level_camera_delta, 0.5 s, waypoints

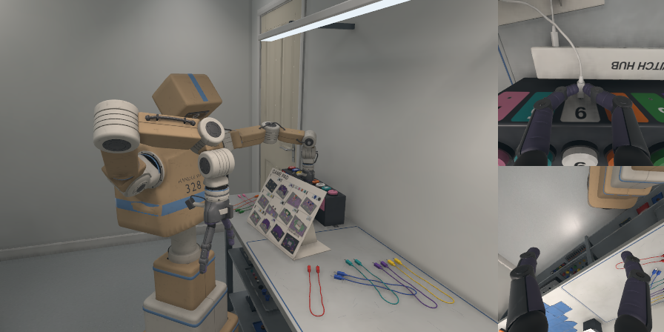R -79 429 774, 0 100 0, 40 0 91, 126, tips 0 -74 146, 0 74 147. L 298 594 1654, 0 100 0, -34 0 94, 4, tips 0 10 144, 0 -10 145. Base. Camera 699, 0 25 97, 100 0 0

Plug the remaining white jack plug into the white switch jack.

R499500499500500500500i500500500 L514499503499500499496t500468479i500544465 B500500500
